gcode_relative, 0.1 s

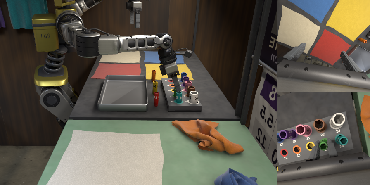R 455 -506 68, 34 -10 -93, -28 -96 0, 23. L 403 7 243, 0 0 -100, 0 -100 0, 110. Base. Camera 15 -1429 507, 25 87 -42, 96 -27 1

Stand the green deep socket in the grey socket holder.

T1 G91 G1 X0.0 Y0.0 Z-2.0 A0.0 B0.0 C0.0 S0.0
